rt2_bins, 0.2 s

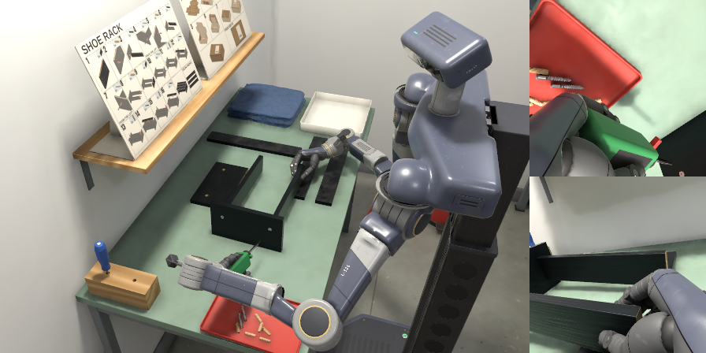R 422 -299 56, 13 83 -54, 97 1 26, 8, tips 21 36 123, 21 61 126, 3 57 125, -13 55 122, -27 56 108. L 461 218 122, -21 -96 -20, 6 -22 97, 34, tips 26 -24 124, 21 -74 126, 4 -71 125, -12 -67 122, -28 -68 109. Base. Camera 138 1000 1093, 24 -75 -62, -95 -31 0

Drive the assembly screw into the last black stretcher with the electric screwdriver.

0 128 128 128 128 128 128 255 128 128 128 128 128 128 128 128 128 128 128 128 128 128 128 140 135 136 141 110 108 205 129 128 129 128 129 127 128 128 128 128 128 128 128 128 128 128 128 128
